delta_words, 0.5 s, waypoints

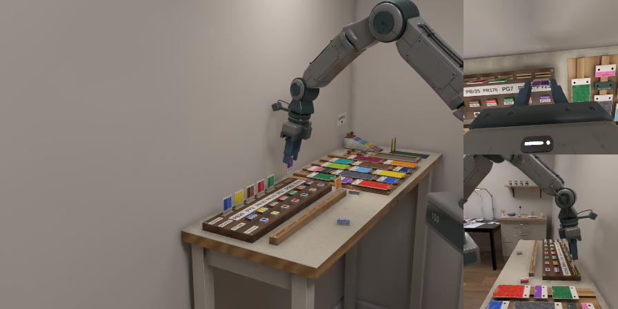R 176 412 1522, -17 98 11, 57 1 82, 39. Base. Camera 491, -1 25 97, 100 2 0

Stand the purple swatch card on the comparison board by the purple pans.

R left 3 down 13 away 9 tipaway 0 close 5 B500500500
